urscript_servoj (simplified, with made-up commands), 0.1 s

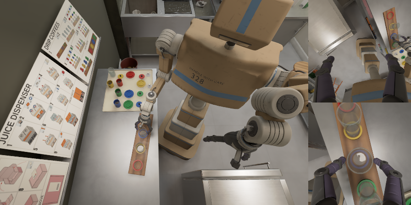R joints -11 0 1 102 -7 -66 92, 364 -267 95, 42 4 -91, 9 -100 0, 70, tips 0 -44 147, 0 43 147. L joints 143 6 -122 85 -73 55 -108, 383 143 559, 0 0 -100, 0 -100 0, 126, tips 0 75 146, 0 -74 147. Torso joints 708. Base. Camera 601 -48 1134, -41 -22 -89, -47 88 0
right: servoj([-0.1877, 0.0073, 0.0090, 1.7882, -0.1284, -1.1600, 1.6007])
right: rq_move(113)
right: set_thumb([0.000, -0.044, 0.147])
right: set_index([0.000, 0.043, 0.147])
left: servoj([2.5032, 0.1047, -2.1210, 1.4852, -1.2714, 0.9546, -1.8820])
left: rq_move(0)
left: set_thumb([0.000, 0.075, 0.146])
left: set_index([0.000, -0.074, 0.147])
set_torso([0.708])
set_base([0.000, 0.000, 0.0000])

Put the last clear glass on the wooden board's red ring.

right: servoj([-0.1886, 0.0038, 0.0143, 1.8031, -0.1337, -1.1743, 1.6000])
right: rq_move(112)
right: set_thumb([0.000, -0.045, 0.147])
set_base([0.000, 0.000, 0.0005])
